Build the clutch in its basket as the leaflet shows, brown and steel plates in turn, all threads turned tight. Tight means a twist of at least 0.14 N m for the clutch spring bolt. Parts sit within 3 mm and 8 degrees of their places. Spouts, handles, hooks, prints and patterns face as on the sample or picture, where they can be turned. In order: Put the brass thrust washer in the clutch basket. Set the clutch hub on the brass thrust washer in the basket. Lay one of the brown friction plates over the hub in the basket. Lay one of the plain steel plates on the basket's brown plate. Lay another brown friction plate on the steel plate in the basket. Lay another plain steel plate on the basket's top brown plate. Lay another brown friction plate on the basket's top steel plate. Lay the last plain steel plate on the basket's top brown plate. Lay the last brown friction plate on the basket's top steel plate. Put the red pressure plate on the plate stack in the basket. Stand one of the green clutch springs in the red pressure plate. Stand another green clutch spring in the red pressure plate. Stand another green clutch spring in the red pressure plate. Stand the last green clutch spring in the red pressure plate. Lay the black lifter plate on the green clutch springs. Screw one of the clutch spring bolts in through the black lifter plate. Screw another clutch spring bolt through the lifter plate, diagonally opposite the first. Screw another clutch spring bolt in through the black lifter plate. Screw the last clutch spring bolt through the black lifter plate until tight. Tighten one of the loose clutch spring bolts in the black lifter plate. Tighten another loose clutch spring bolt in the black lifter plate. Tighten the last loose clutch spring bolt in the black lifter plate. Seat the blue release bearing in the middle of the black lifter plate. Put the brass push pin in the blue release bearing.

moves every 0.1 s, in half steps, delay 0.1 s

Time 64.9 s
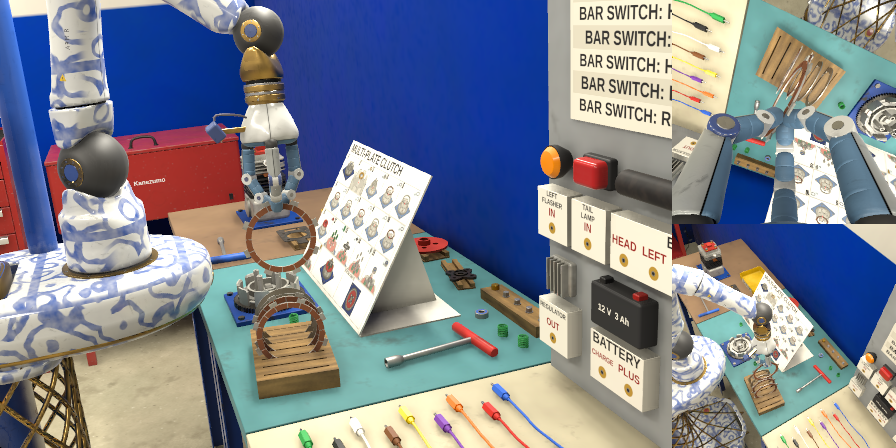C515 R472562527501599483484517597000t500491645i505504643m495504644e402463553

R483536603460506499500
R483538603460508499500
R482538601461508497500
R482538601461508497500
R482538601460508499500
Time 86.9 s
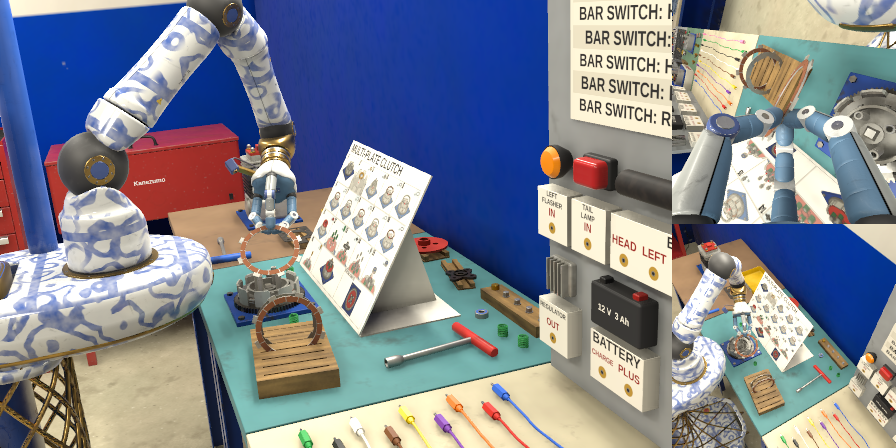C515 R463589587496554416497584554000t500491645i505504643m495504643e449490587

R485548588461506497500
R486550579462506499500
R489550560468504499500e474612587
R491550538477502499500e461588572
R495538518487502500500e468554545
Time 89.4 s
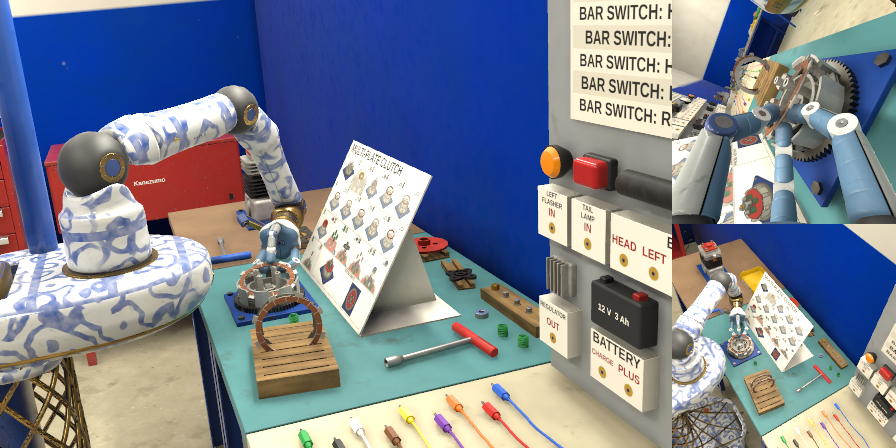C515 R458614607491520402501598520009t500487647i511506646m489506647e446539621

R501498510t500501500
R501498516
R501498518
R501498518i499501500e487512512
R502498514i498501500e481506514
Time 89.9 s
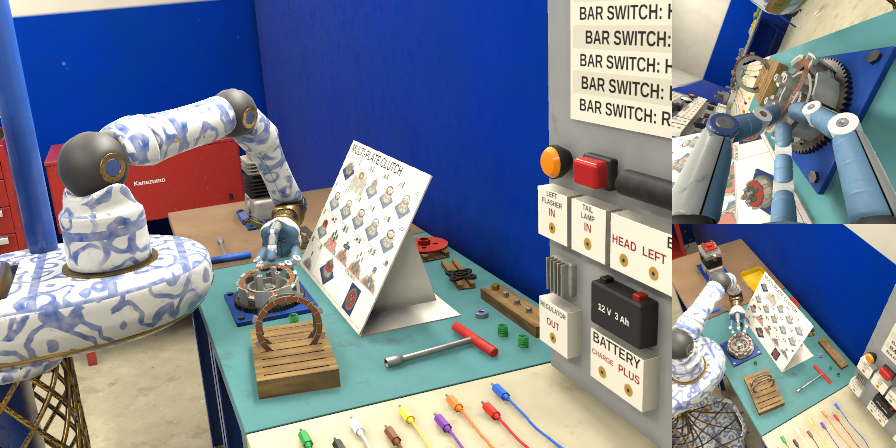C515 R458614611490520402501598520010t500488647i513506647m489506647e445540622

R502500508e484504511
R501500504
Ri500499500
hold
hold
R500490500
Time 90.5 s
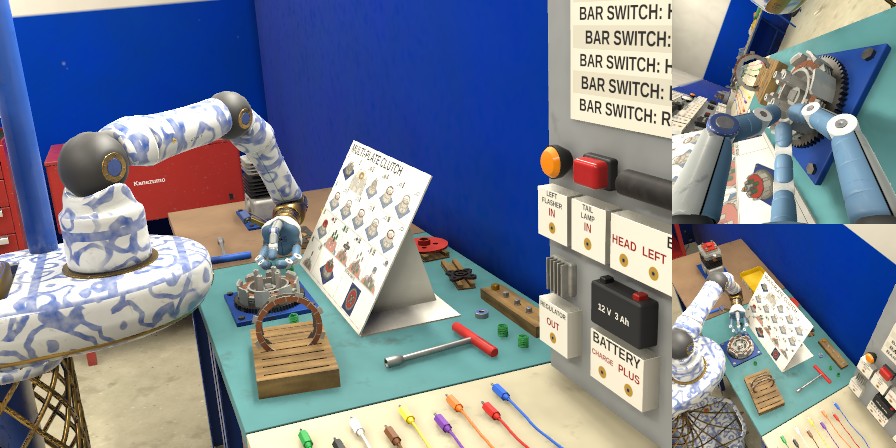C515 R459614613490520402501598520009t500488647i511506647m489506647e442541624

R501480498504500499500
R505468482515498500500
R509460460525496501500t500498500i501501500m498501500
R511456432538494501500t500497500
R512458409547494503500
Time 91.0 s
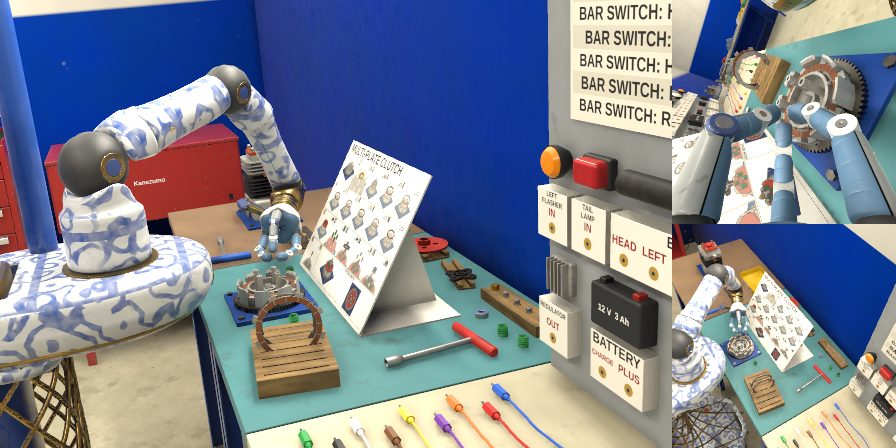C515 R460607607493532405501595532010t500487647i512507647m488506647e444528621

R514462393553492503500m499501500
R515464389555492502500
R515462389555492502500
R514462387555492502500
R514464387555492502500
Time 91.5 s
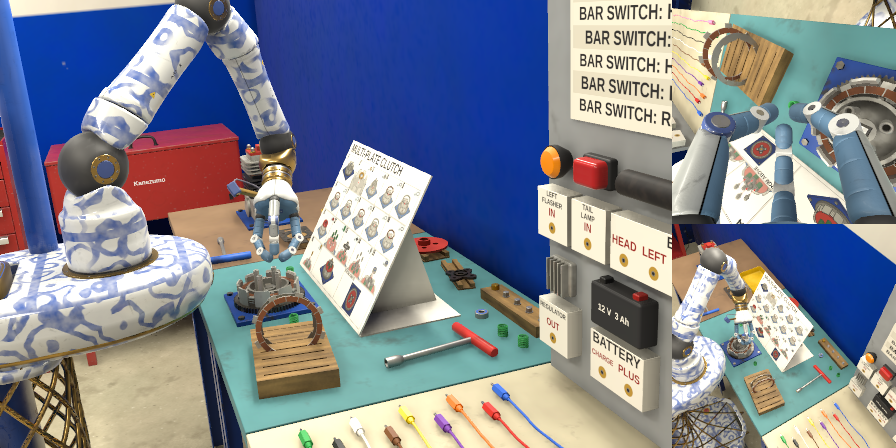C515 R464599580498571430495570571013t500485647i512507647m487507647e443489593

R514466387555492502500
R516466387555492502500
R517468389553492503500
R517470390552492501500
R517476395548492500500
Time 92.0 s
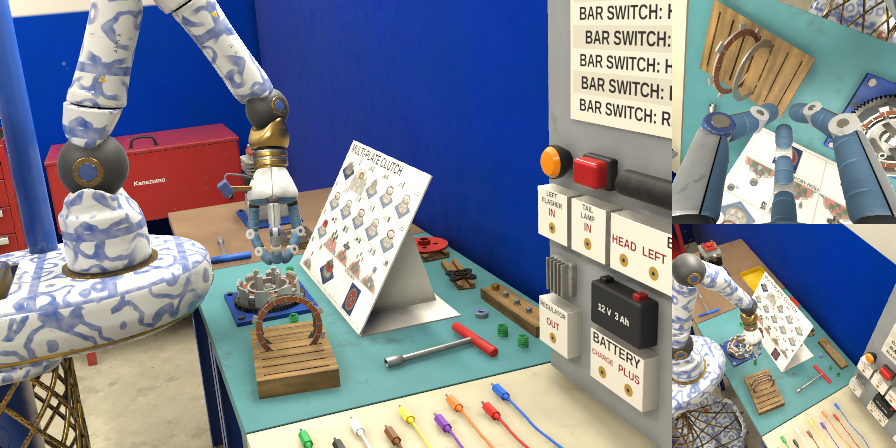C515 R468592552500596472487528595013t500485647i512507647m487507647e423468559

R515492412539492499500
R512508434529494500500
R507516460517496501500
R501518483
R501512496502498499500
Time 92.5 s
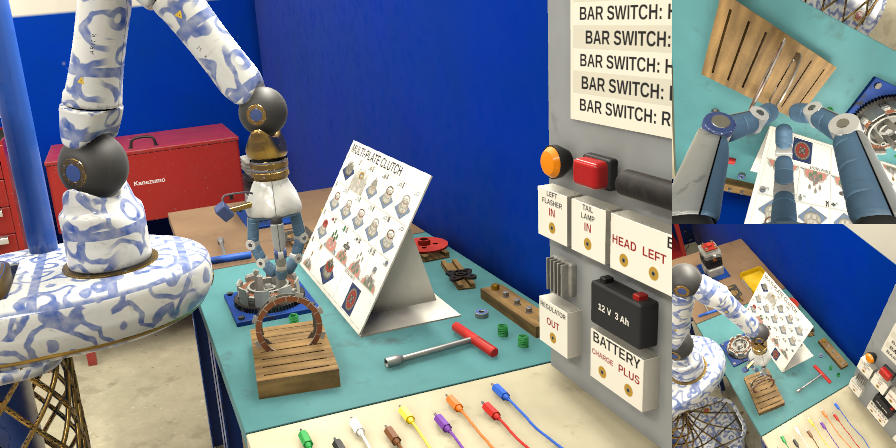C515 R471592535500600499483501598013t500485647i512507647m487507647e420467547

hold
hold
hold
R501506502
R501514502
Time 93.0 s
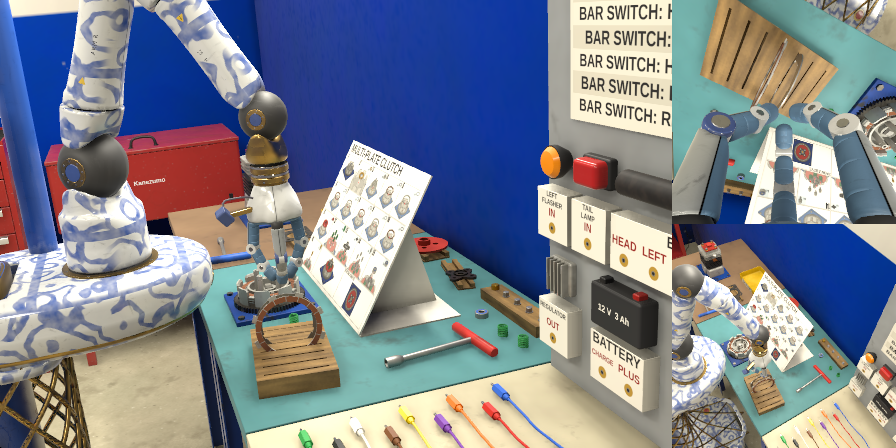C515 R471593535500600500482500598013t500485647i512507647m487507647e421467546

R501524502
R501532502
R500532500
R500526500t500503500i498499500m503499500
R500518500t500504498i495497497m505497498
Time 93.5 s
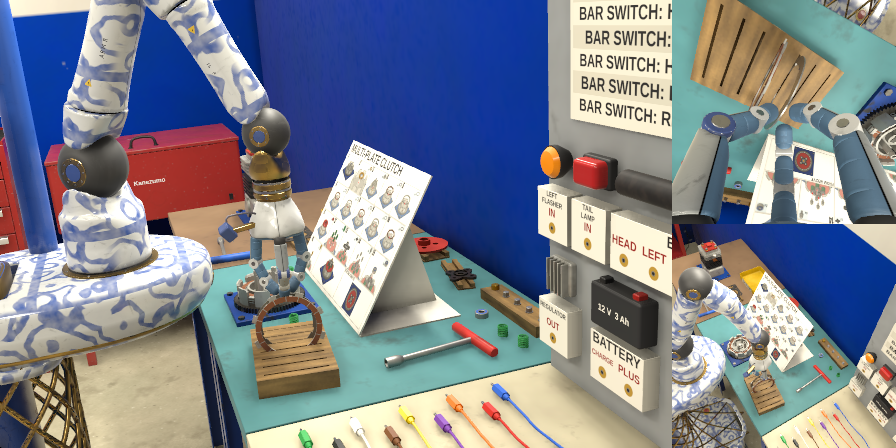C515 R471600535500600500482500598013t500485647i512507647m487507647e427470544

R498512501t500503500i498499500m502499500
Rt500501500
Ri501500500m500499500
Rt500504498i495497497m505497497
Rt500511494i486492491m515492491
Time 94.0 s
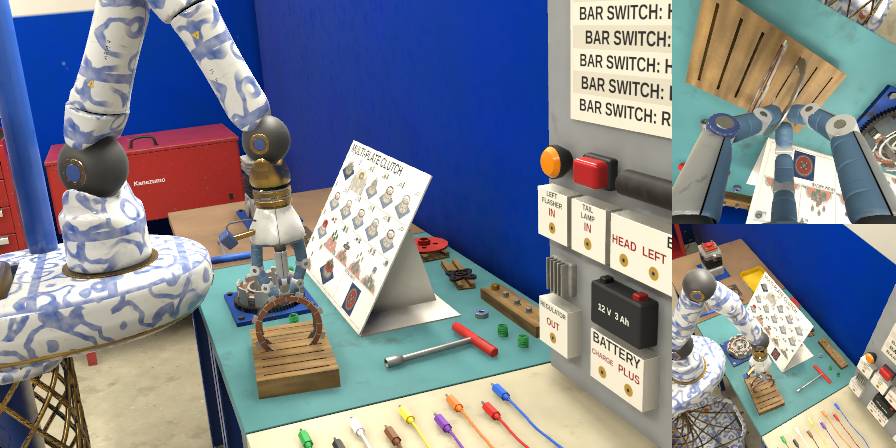C515 R471602535500600500482500598007t500488646i510506646m490506646e429471543

Rt500519488i476486482m524486482
Rt500525483i471483474m529483474
hold
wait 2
R500492500
R500482500
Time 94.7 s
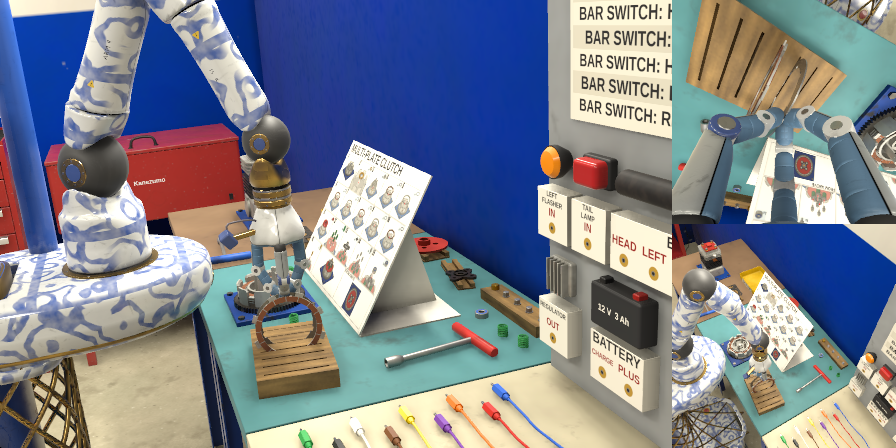C515 R471602535500600500482500598000t500492645i505503644m495503644e429471543

R500464500
R502446499
R502428499
R501414502
R500410506498502501500
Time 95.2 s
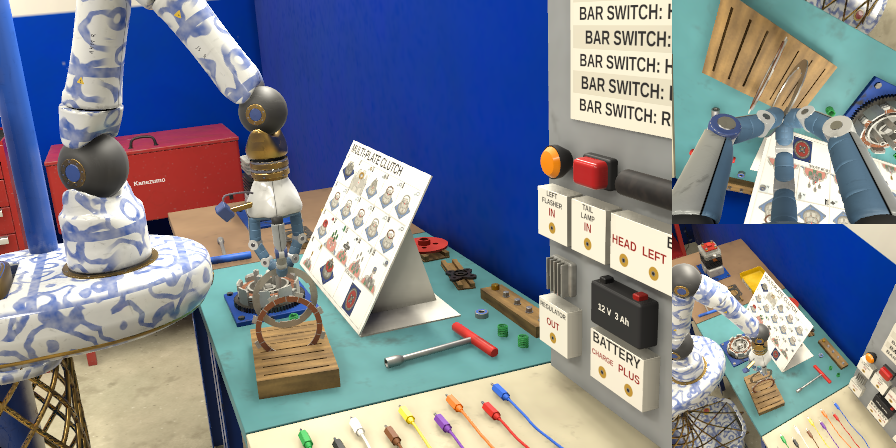C515 R471589535501600500482500598000t500492645i505503644m495503644e419467546

R500414513494502502500
R498436528486502502500
R494466543479502500500
R489498562471504500500
R487520575465506500500
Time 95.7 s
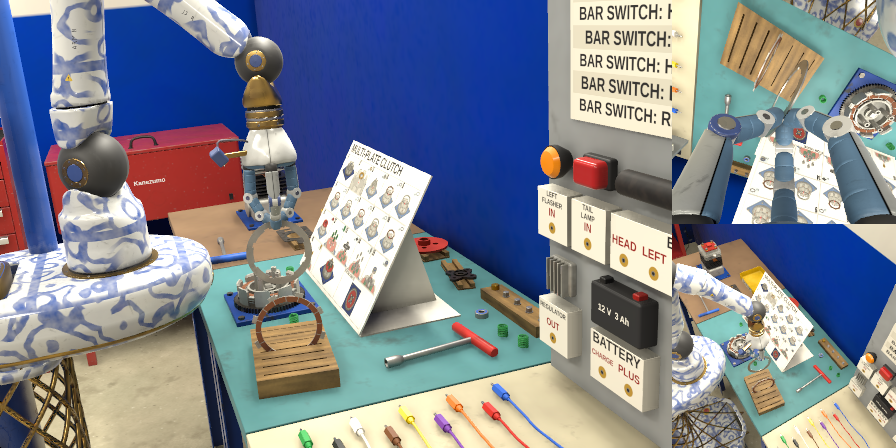C515 R470573542501599488484512598000t500492645i505503644m495503644e404464553

R487532581460506499500
R487534581460506499500
R487534581460508499500
R487534581462508499500
R487536581461506497500
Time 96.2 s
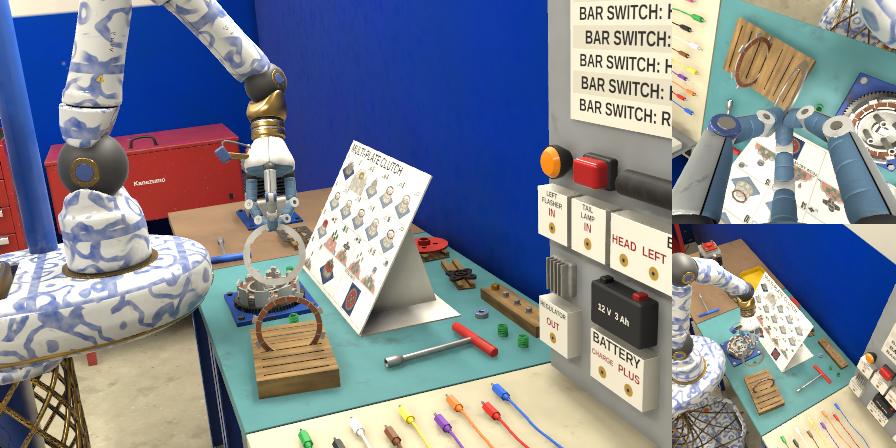C515 R466581562500588453490546588000t500492645i505503644m495503644e417466558

R486536579460506497500
R486536579460506497500
R487536581460508497500
R486536579460508497500
R488536579460506497500
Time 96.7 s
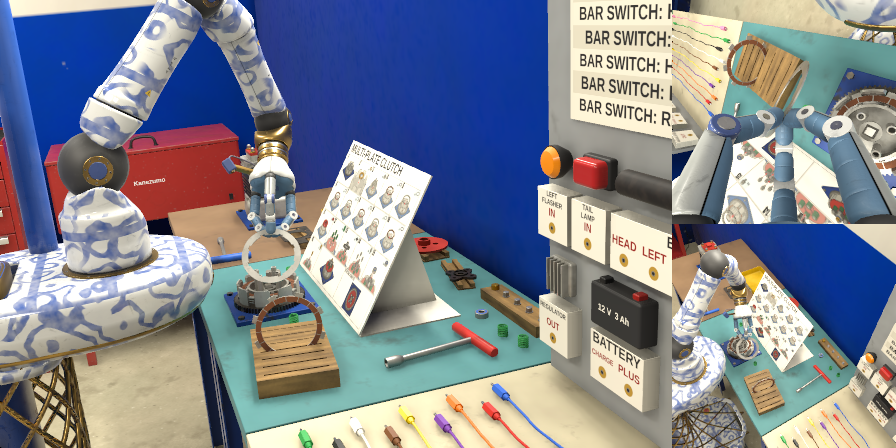C515 R463589582498566425496575566000t500492645i505503644m495503644e443482580

R488536577460506499500
R486536577460506497500
R487538575460504497500
R488540570462504499500
R490542551470504498500e479606575
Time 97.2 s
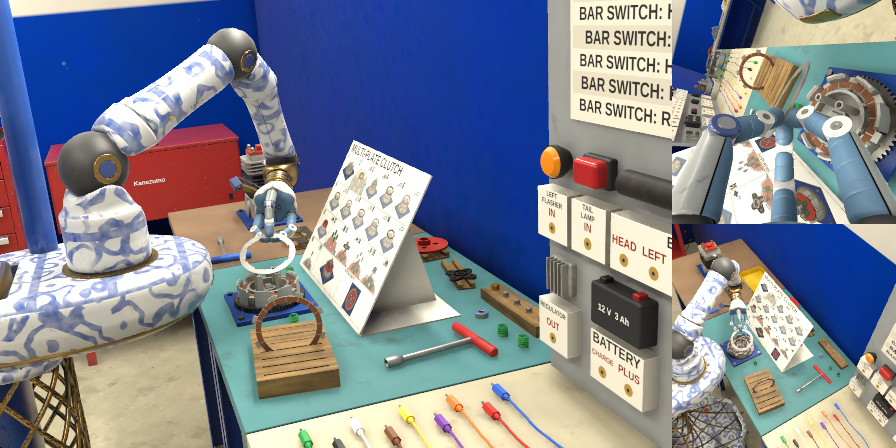C515 R460598602494535407500594535000t500492645i505503644m495503644e450511608

R493544531477504499500e470588561
R495534512487502498500e475556541
R498524501494500500500e484530522
hold
R500504500
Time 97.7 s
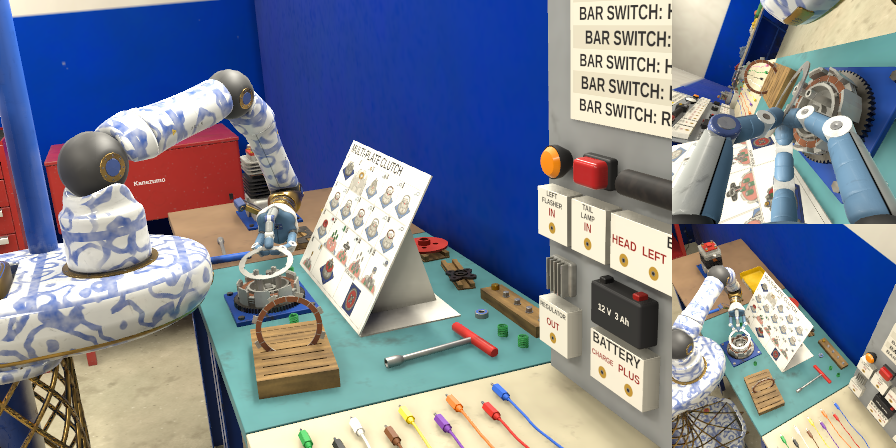C515 R458606608492520402501598520000t500492645i505503644m495503644e445531621

hold
hold
R499506498498500501500
R501514496496500499500
R501524496496500499500
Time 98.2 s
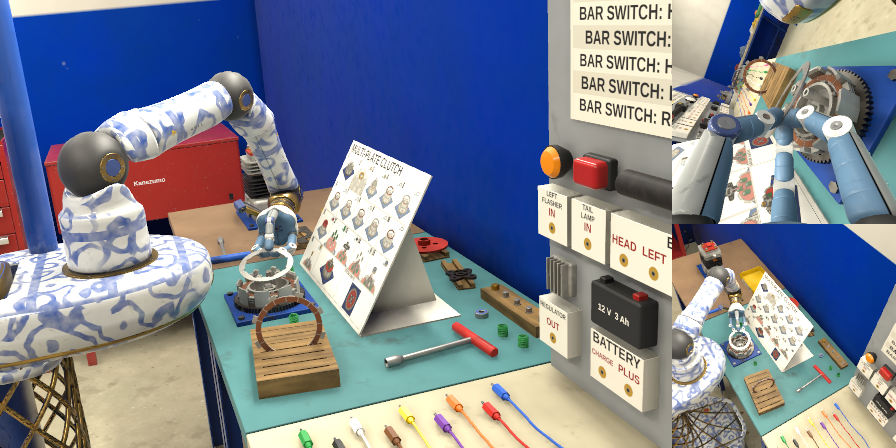C515 R458607608492520402501598520000t500492645i505503644m495503644e444532621

R501528496496502499500
R499528496496502501500
R499522498t500518489i478487483m521487483
R499514498t500506497i492495495m508495495
R499508498t500499500i501500500m499500500
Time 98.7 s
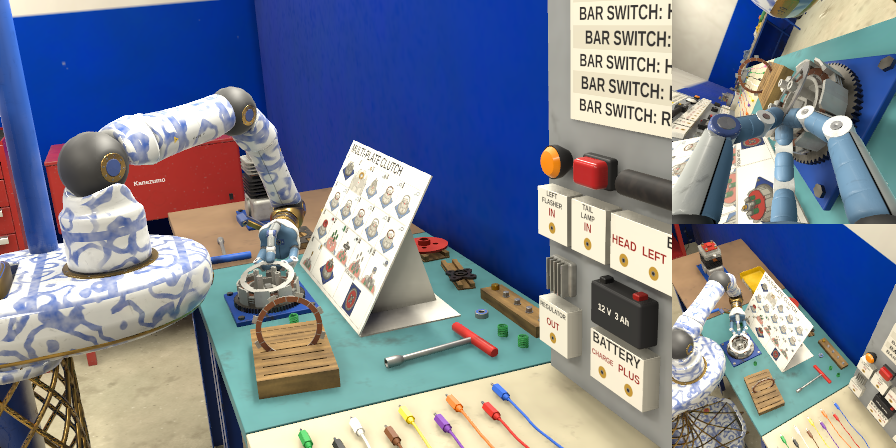C515 R458613607491516402501599516000t500491645i505503644m495503644e445539622

Rm500501500
Rt500501499i499500499m501500499
hold
Rt500503499
R500500506
R502500529t500503498e482520516
R505498551t500504498e466530525
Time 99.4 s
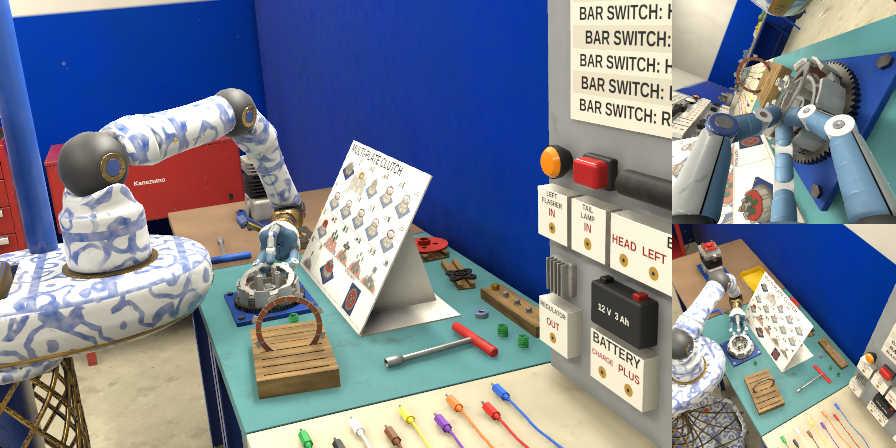C515 R458614607491517402501599517002t500489646i507504644m493504644e445540623

R504492543e469520522
R501486518t500500501i501501501m499501501
Rt500498502i502501502m498501502
Rt500497502i503502502m497502502
hold
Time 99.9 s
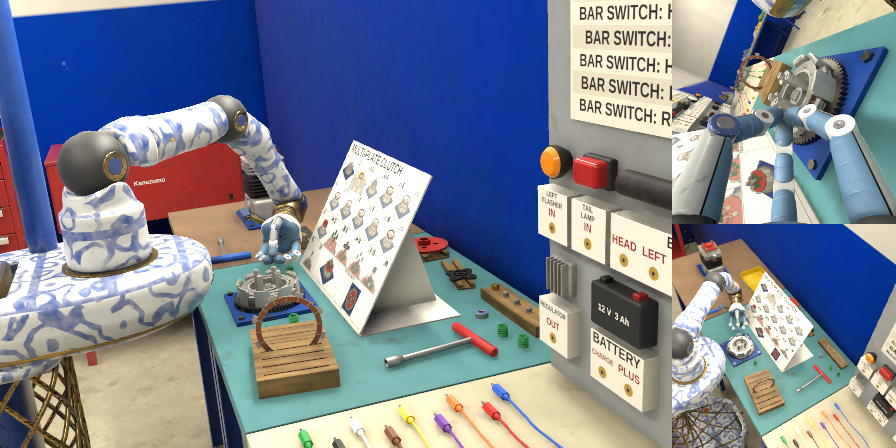C515 R458612615491517402501599517002t500490646i508505645m492505645e440543626

Rm498501501
R499498498t500499500i501501500
R501492502
R501484504504500499500i501500500
R501476502515498500500
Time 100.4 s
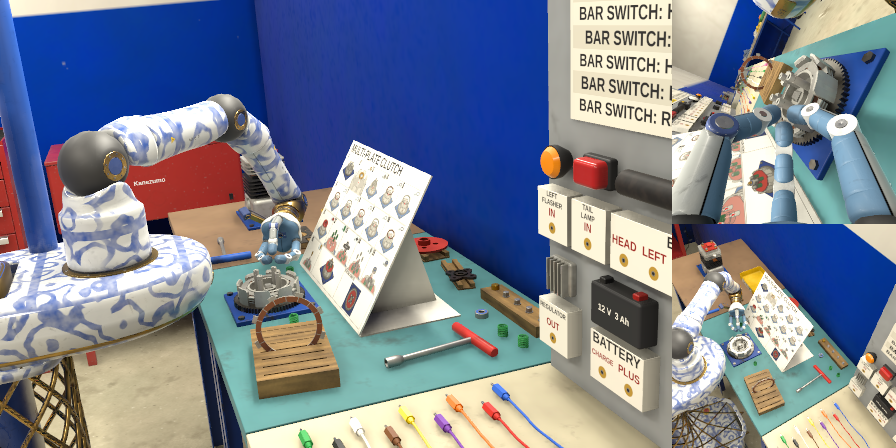C515 R459611615491517402501599517008t500488647i510506646m490506647e439543626

R499470496525496501500t500497500i503501500m497502500
R498472486540496501500t500492500i507504500m492504500
R497480476550496500500t500487500i512507500m488507500
R497484470556494500500t500483500i515509500m485509500
R497484468559494501500t500482500i516509500m484509500
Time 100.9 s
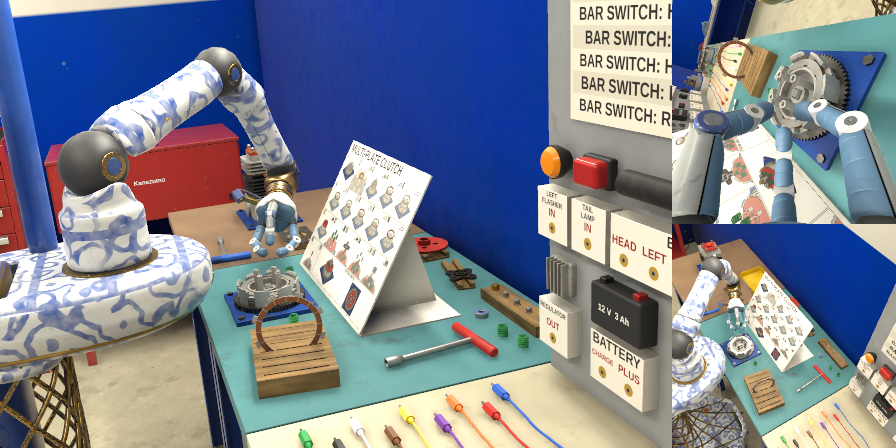C515 R458606612495546412500589546027t500478647i518511646m482511646e440520620

R496486466561494501500t500482500i517510500m483510500
R497486463559494501500t500485500i514508500m486508500
R495486464559494501500
R496488466559494501500i505503500m495503500
R497490463559494501500
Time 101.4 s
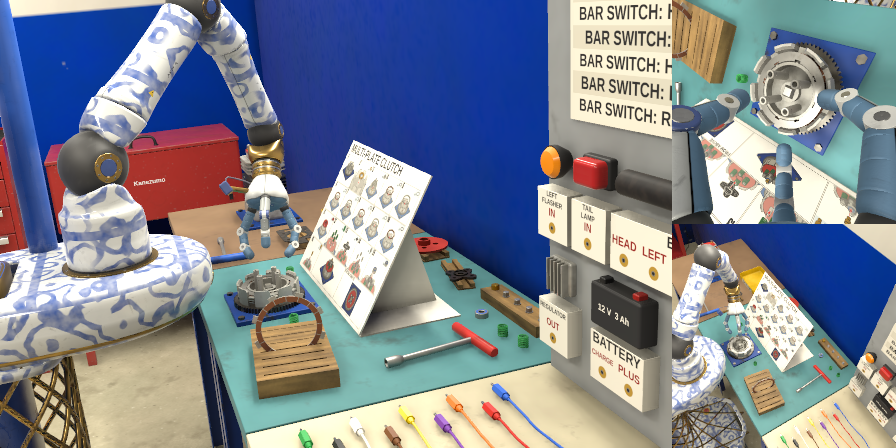C515 R458604603500585447495553585073t500455647i538522646m462522647e438488597

R497490463559494501500
R498496465555496502500
R498506471549496502500
R500522479535496500500
R500532485525498499500
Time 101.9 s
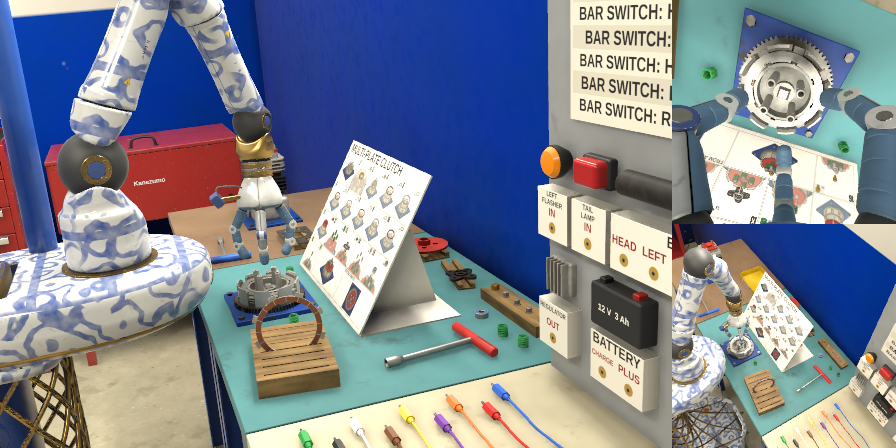C515 R457605596500600492490508599075t500454647i540523646m460523647e431472572

R500534494
R499526498504500501500
R500514500
R500504500
hold
